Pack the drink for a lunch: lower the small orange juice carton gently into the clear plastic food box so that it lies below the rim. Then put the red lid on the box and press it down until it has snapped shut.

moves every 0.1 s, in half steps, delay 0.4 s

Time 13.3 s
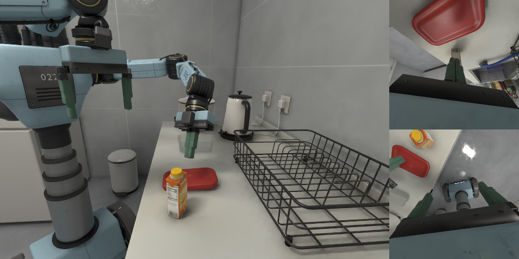C518 R450526351500600500436500423110e381482324 L498562368487585449583482447000e481499465

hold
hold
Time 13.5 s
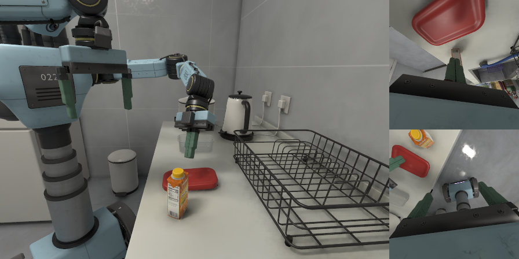C518 R450526351500600500436500423110e381482324 L498562368487585449583481447000e481499465

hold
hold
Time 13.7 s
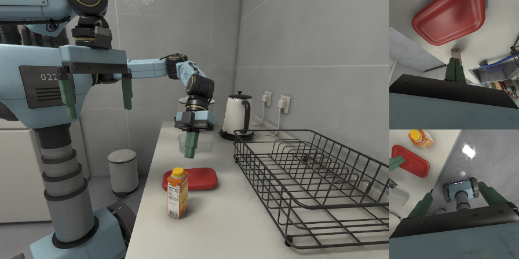C518 R450526351500600500436500423110e381482324 L498562368487585449583482447000e481499465

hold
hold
